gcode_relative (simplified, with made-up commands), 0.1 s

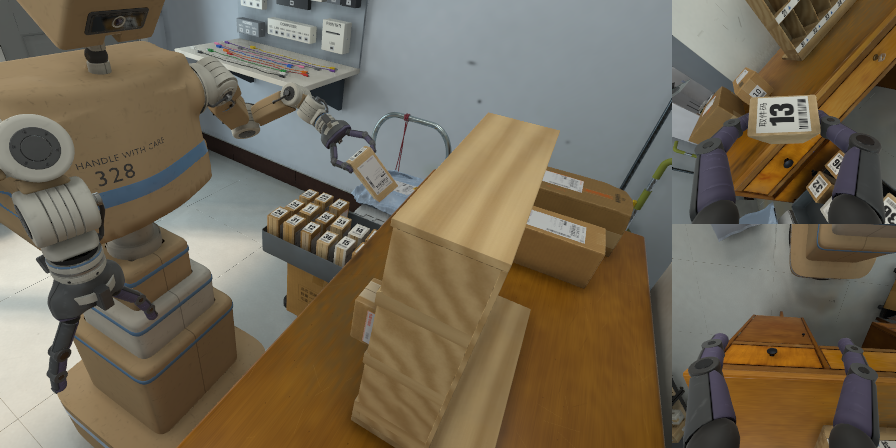R 349 -279 406, 0 0 -100, 0 100 0, 126, tips 0 -74 146, 0 74 147. L 384 463 432, 91 -31 -28, -41 -69 -59, 65, tips 0 41 146, 0 -41 146. Base. Camera 786 -456 915, -36 73 -58, 86 50 8

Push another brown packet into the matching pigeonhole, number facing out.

T2 G91 G1 X8.2 Y-17.3 Z9.6 A1.8 B-2.6 C-2.5 S50.3
